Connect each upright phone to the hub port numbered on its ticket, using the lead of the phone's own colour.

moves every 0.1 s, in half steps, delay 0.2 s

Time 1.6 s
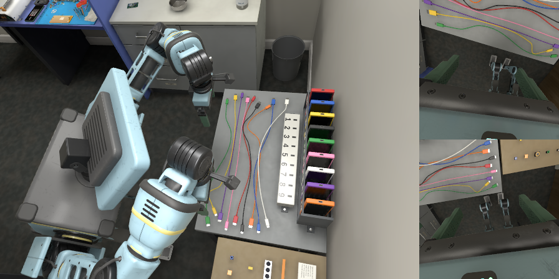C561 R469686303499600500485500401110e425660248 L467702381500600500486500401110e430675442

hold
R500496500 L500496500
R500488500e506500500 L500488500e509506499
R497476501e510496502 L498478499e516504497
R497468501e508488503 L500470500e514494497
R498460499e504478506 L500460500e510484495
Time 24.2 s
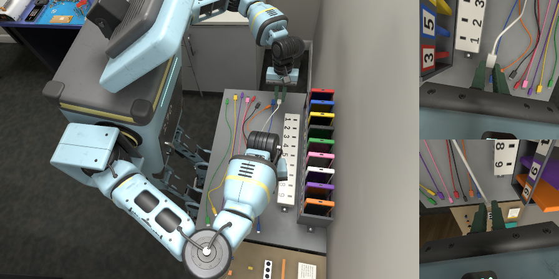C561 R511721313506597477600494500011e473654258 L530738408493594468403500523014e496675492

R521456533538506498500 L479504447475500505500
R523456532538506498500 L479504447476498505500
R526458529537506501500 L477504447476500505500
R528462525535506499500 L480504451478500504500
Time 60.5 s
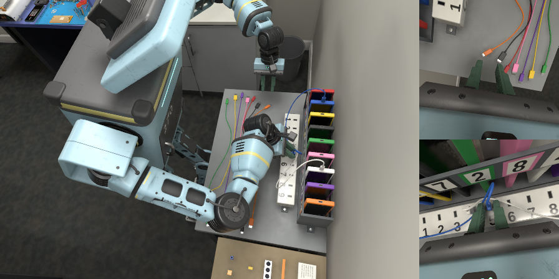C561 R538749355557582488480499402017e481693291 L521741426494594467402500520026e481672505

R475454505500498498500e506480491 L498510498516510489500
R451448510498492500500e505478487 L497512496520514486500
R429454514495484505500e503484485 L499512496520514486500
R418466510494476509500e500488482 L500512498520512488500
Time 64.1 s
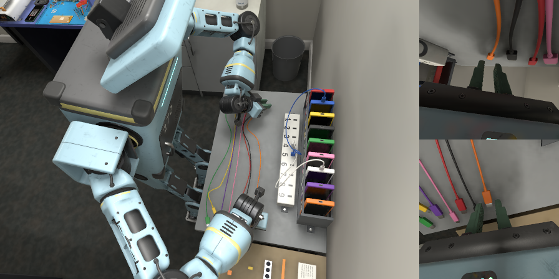C561 R494759294500600500597500475023e450668242 L521757420566564539450500586019e502694469

R500514498 L500514500
R500508500 L500508500
R500504500
hold
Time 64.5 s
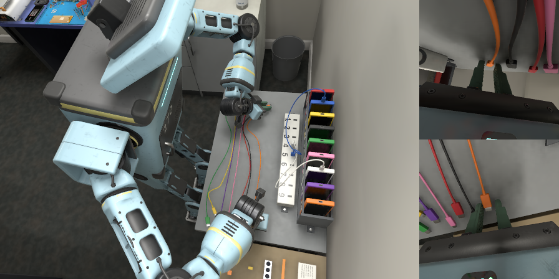C561 R494762294500600500597500475023e451670243 L521760419566564539450500586019e501696468

R500504500500500500477 L500504500500500500481
hold
hold
hold
hold
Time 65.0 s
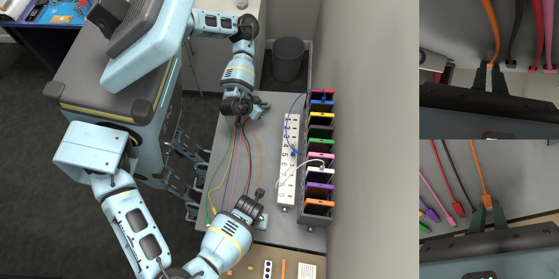C561 R494762294500600500597500475014e451670243 L521760419567564539449500586011e501696468

R504504499500500498500
hold
hold
R503478504504500499500 L498462492491496506500
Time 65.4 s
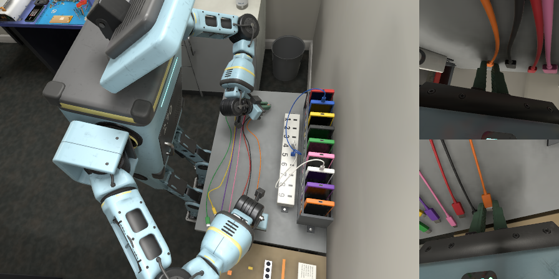C561 R494762294500600500597500475014e451670243 L521760419566564539449500586011e501696468

R504454509508500498500 L495420485484492511500e515460522
R504438511507500496500 L495400476480490514500
R498440513508500498500 L494408469480490514500
R500442512510500498500 L493422446479488517500e526470478
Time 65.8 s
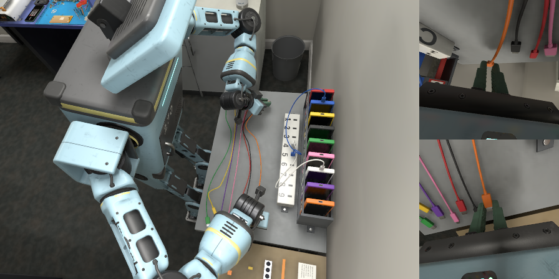C561 R495755295501600503597500475014e450668241 L520748417561570536446504584011e503692470

R503444516512498498500 L497434425475488517500e536468454
R506450521516498497500 L498450409475488517500e541460439
R506460527518500498500 L497462403475488519500e541450430
R508472529520500496500 L498466398473488520500e539440431
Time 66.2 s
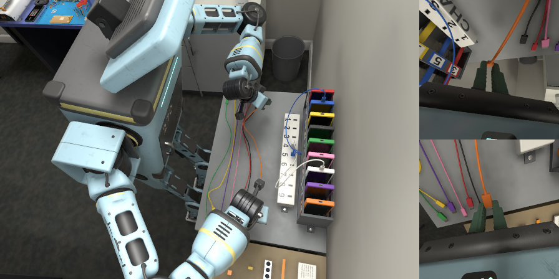C561 R495743299503599511597500476014e446662239 L519732404549583527438511578011e508685466

R508490531522498496500 L496470399473488518500e534436434
R510498531522498496500 L496468399475488517500e526438436
R510500529519500494500 L497466405477488517500e515460444
R506504517 L498480441484492511500e506486468
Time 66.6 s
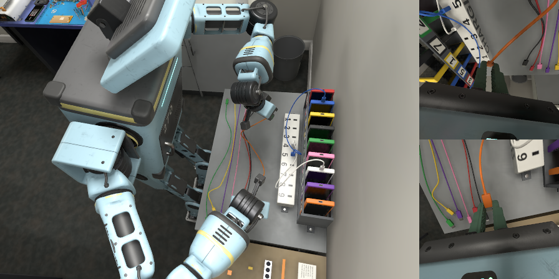C561 R497738306506596528597501476014e444662238 L518724380534593513428516568011e518669447

R501504506504500499500 L500496482
R500498502
L500500502
hold
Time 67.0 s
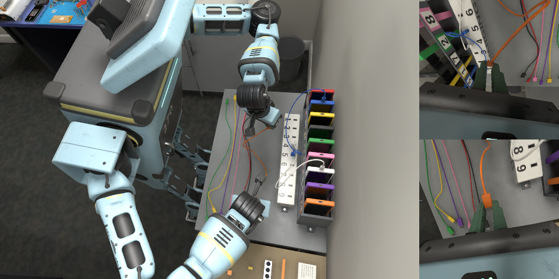C561 R498738308508594532597500476014e443663238 L518721372528596508425517564011e519667443

hold
R505504513508500498500 L500486457489494508500
R508504527518500496500 L497470415478490515500
R510504531522498496500 L497466394475488517500
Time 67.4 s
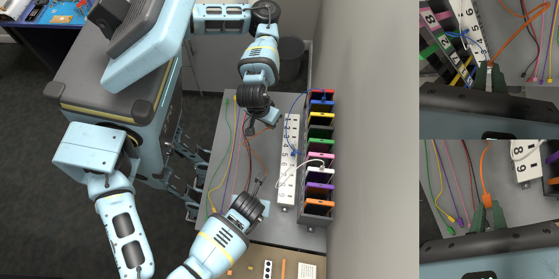C561 R498738309508594534597501476014e443663238 L518720369526596505424517562011e519668441

R510504529522498496500 L497466394473488518500
R508504531519500494500 L497464396473488520500
R509504533519500494500 L498464398473488518500
R510502531522498496500e503510504 L498464398473488518500
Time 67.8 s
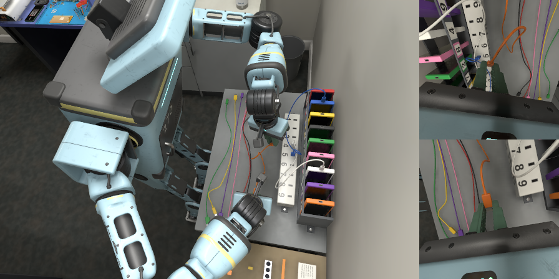C561 R500739315510588547597501477014e443666238 L518714349515598491417517553011e518668431

R510502529522498496500 L500464398473488518500
R508502531520500496500 L509464402473486518500
R508504531520500496500 L519468411473486518500
R510502531521500494500 L536472425473486518500
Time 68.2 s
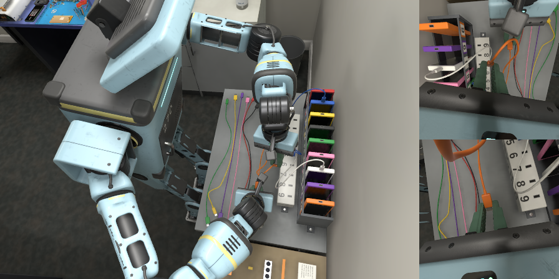C561 R502740322513579560598501478014e444668239 L518705326503596473410514542011e516669418

R510502531521500494500 L551476439471486518500
R508504529520498496500 L569480456471488518500
R508502529520498496500 L583486469473488518500e495500487
R510502529519500494500 L589500476475486517500e494498483
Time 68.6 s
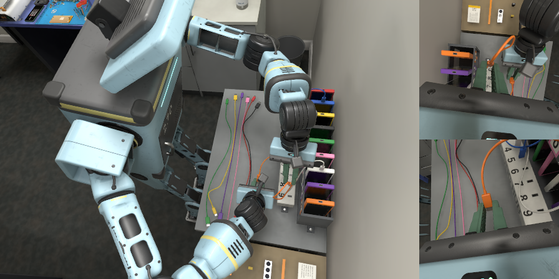C561 R504740329515569571598500478014e444674240 L526700311493588454405508530011e513670409

R510502531521500494500 L581516477476488515500
R508502529522500496500 L557540480486494509500
R507502525520498496500 L529556484
R505500515 L510540490500498498500
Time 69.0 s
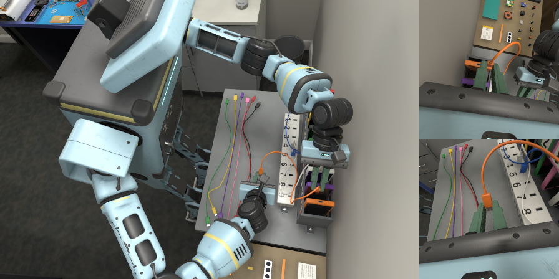C561 R506741335517557581598500479014e444680243 L544701305487578438402500521011e511670405

R501500506504500499500
L500500502
hold
R500500500
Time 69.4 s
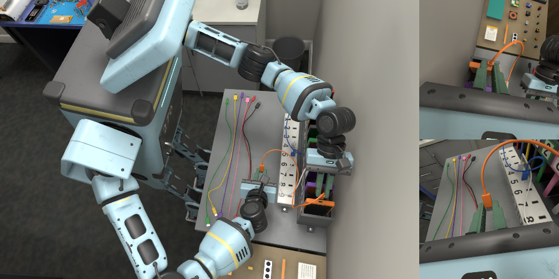C561 R507741338518551584598500480014e443686244 L546707303488577438402501520011e509672401

hold
hold
L504516497
L507532496
L505530497
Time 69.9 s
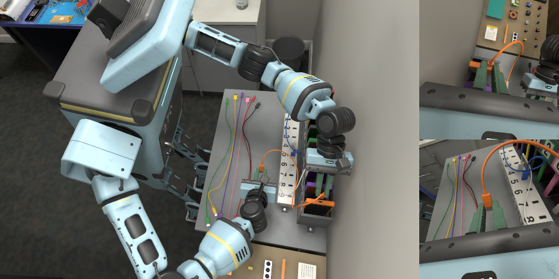C561 R507741338518551584598500479014e443686244 L546708304488577438402501520011e509672401

L504520499
L500514500
L498514500
hold
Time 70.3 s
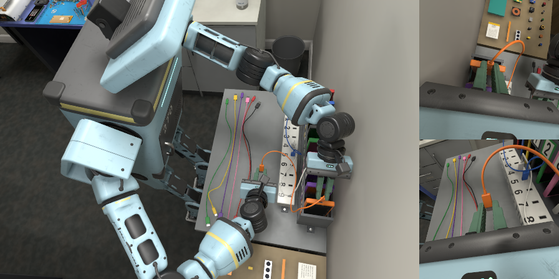C561 R507741338518551584598500480014e443686245 L547714303488577438402501520011e507674399

L500506500
L500506500502500500500
L500504500
hold
L500510502
